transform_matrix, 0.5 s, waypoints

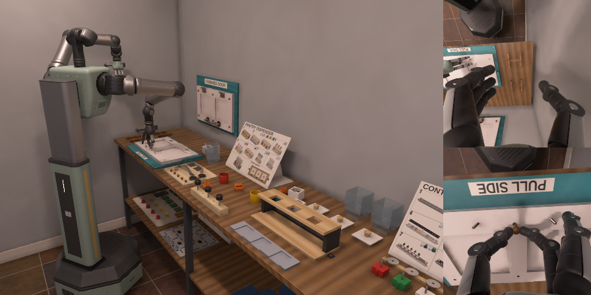R 399 -187 891, 1 2 -100, 50 86 2, 8, tips 0 -15 144, 23 82 144, 0 11 146, -23 87 141. L 578 191 1278, -1 0 -100, 63 77 -1, 76, tips 0 48 145, 23 -46 147, 0 -46 146, -23 -46 147. Base. Camera -1396 -1560 1619, 86 40 -32, 42 -91 0
right matrix: -0.865 0.502 0.007 0.399 0.502 0.865 0.020 -0.187 0.003 0.021 -1.000 0.891; gripper: 0.008; thumb: 0.000 -0.015 0.144; index: 0.023 0.082 0.144; middle: 0.000 0.011 0.146; ring: -0.023 0.087 0.141
left matrix: -0.774 0.633 -0.013 0.578 0.633 0.774 -0.002 0.191 0.009 -0.010 -1.000 1.278; gripper: 0.076; thumb: 0.000 0.048 0.145; index: 0.023 -0.046 0.147; middle: 0.000 -0.046 0.146; ring: -0.023 -0.046 0.147
base: 0.000 0.000 0.000

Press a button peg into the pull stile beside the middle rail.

right matrix: -0.852 0.522 0.031 0.401 0.523 0.851 0.040 -0.192 -0.006 0.050 -0.999 0.882; gripper: 0.000; thumb: 0.000 -0.007 0.141; index: 0.023 0.081 0.144; middle: 0.000 -0.003 0.140
left matrix: -0.774 0.633 -0.013 0.577 0.633 0.774 -0.002 0.191 0.009 -0.010 -1.000 1.278; thumb: 0.000 0.048 0.144
